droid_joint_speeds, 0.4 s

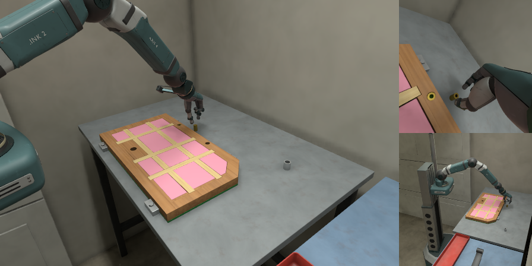R joints -4 61 78 4 -2, 746 56 55, 0 -2 -100, 100 8 0, 16, tips 15 25 125, 15 69 126, 6 43 74. Torso joints 745. Base. Camera 11 -601 524, 66 58 -48, 64 -77 -5

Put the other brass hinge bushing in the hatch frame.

[0.00, 0.11, -0.05, -0.06, 0.00, 0.83, 0.000, 0.000, 0.000, 0.000, 0.000, 0.000, 0.000, 0.000, 0.000, 0.000, 0.000, 0.000, 0.000]
